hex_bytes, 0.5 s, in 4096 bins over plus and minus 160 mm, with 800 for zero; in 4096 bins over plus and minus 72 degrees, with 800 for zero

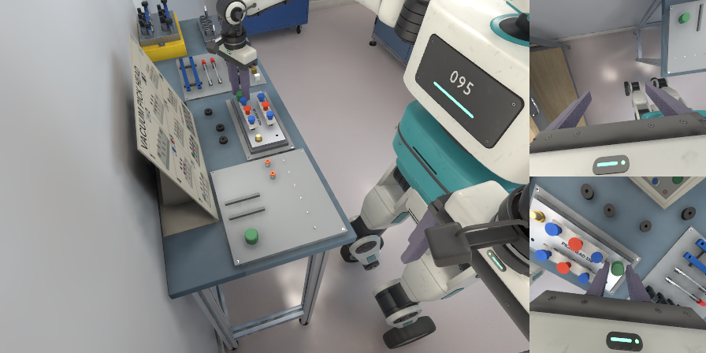R -100 614 828, 0 100 0, -68 0 73, 38. L 204 404 114, 0 100 0, -30 0 95, 128. Base. Camera 653, -3 78 62, 100 4 0

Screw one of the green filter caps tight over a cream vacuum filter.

8008008008018006B8B84800800800800800800000800800800
